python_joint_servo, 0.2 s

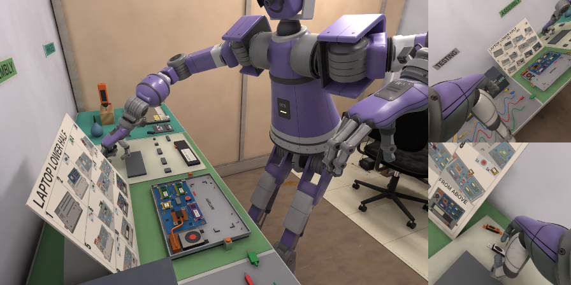R joints 75 66 -79 91 44 -40 52, 536 -367 49, 1 0 -100, 99 -11 1, 19, tips 17 23 107, 17 70 108, 6 43 74, -10 40 66. L joints 86 116 -58 127 112 -55 -14, 324 381 317, 0 0 -100, -90 44 0, 96, tips 15 12 123, 21 -106 124, 4 -106 125, -13 -107 122. Torso joints 476. Base. Camera 750 538 528, -54 -72 -43, -80 60 -1
right.servo_j([1.303, 1.147, -1.375, 1.586, 0.771, -0.701, 0.902])
right.gripper.move(0.019)
right.move_thumb(0.017, 0.023, 0.107)
right.move_index(0.017, 0.070, 0.108)
right.move_middle(0.006, 0.043, 0.074)
right.move_ring(-0.010, 0.040, 0.066)
left.servo_j([1.497, 2.023, -1.018, 2.220, 1.962, -0.960, -0.246])
left.gripper.move(0.096)
left.move_thumb(0.015, 0.012, 0.123)
left.move_index(0.021, -0.106, 0.124)
left.move_middle(0.004, -0.106, 0.125)
left.move_ring(-0.013, -0.107, 0.122)
torso.move(0.476)
base.move(0.000, 0.000, 0.000)

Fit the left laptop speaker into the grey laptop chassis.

right.servo_j([1.346, 1.080, -1.434, 1.393, 0.891, -0.605, 0.760])
right.gripper.move(0.018)
right.move_middle(0.006, 0.043, 0.075)
left.servo_j([1.495, 2.022, -1.021, 2.219, 1.960, -0.958, -0.247])
torso.move(0.477)
